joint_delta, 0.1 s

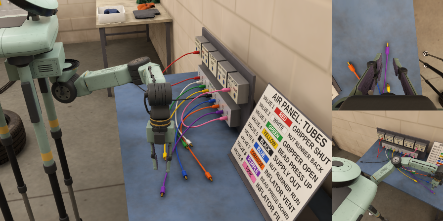R joints 19 106 86 72 -106 -94 11, 549 -526 108, -3 -9 -100, -97 25 1, 28. Torso joints 616. Base. Camera 431 -1401 800, 14 86 -49, 98 -18 -4

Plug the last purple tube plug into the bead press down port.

R497487504511513515491500 B500500500
